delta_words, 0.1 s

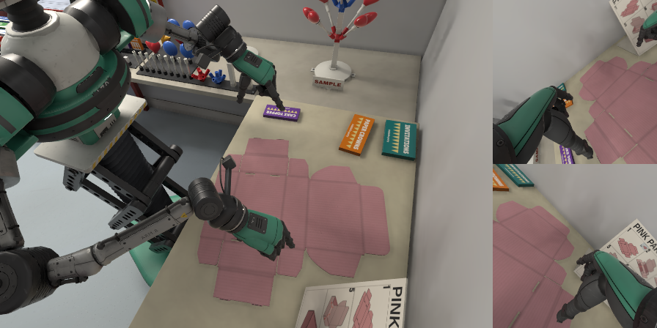R -26 632 260, -5 100 1, 98 5 -17, 72, tips 15 -12 123, 16 105 124, 6 44 77, -10 39 71, -21 38 70. L -20 514 590, 0 100 0, -93 0 37, 72, tips 15 12 123, 15 -106 124, 6 -43 75, -10 -40 66, -21 -39 60. Base. Camera 773, -9 79 61, 99 11 0

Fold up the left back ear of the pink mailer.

R right 0 close 1t500500500i500501500m500499497r500500496l500501493 L right 0 close 1t500500500i500500500m500500500r500500500l500500500 B500500500
